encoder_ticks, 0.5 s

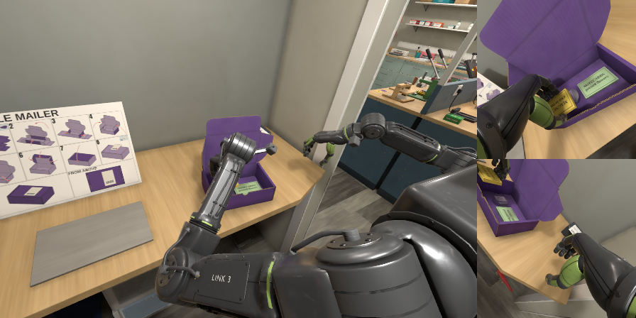R joints 52 53 -51 115 54 -63 24, 509 -173 1001, 13 7 -99, 86 49 14, 51, tips 15 14 124, 21 80 125, 4 79 125, -12 80 121, -28 82 109. L joints 38 31 -33 111 27 -93 36, 517 175 969, 0 0 -100, -100 6 0, 45, tips 14 -17 124, 21 -76 125, 4 -76 126, -12 -75 122, -27 -72 109. Torso joints 472. Base. Camera 8 404 1454, 73 -37 -58, -39 -91 10
2637,2648,1464,3351,2665,1335,2325,51,15,14,124,21,80,125,4,79,125,-12,80,121,-28,82,109,2484,2397,1670,3316,2359,991,2460,45,14,-17,124,21,-76,125,4,-76,126,-12,-75,122,-27,-72,109,472,0,0,2048

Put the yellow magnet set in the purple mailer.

2637,2648,1464,3353,2665,1335,2326,51,15,14,124,21,80,125,4,79,125,-12,80,121,-28,82,109,2544,2220,1560,3160,2238,1015,2512,30,15,-38,119,20,-64,124,5,-68,124,-12,-72,121,-27,-72,109,472,0,0,2048
